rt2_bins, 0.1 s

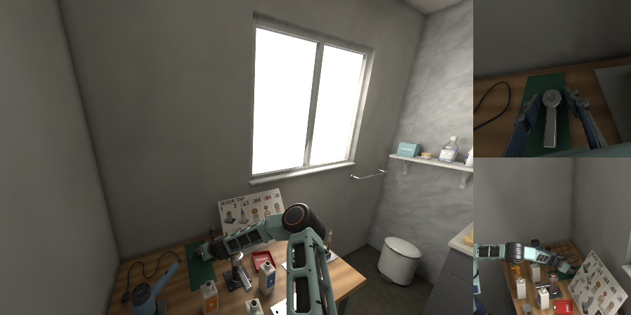R 721 18 33, 74 19 -64, 23 -97 -2, 55. Base. Camera 7 101 728, 90 -35 -26, -36 -93 0

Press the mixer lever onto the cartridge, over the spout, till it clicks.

0 128 128 128 128 128 128 153 128 128 128
